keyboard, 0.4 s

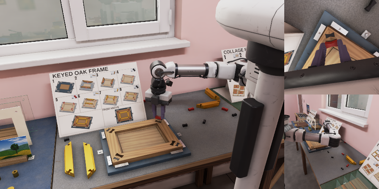R 52 545 893, 0 100 0, 89 0 -46, 29. Base. Camera 613, -2 44 90, 100 5 0

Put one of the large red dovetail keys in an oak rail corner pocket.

> a2 f1 s2 e1 x29
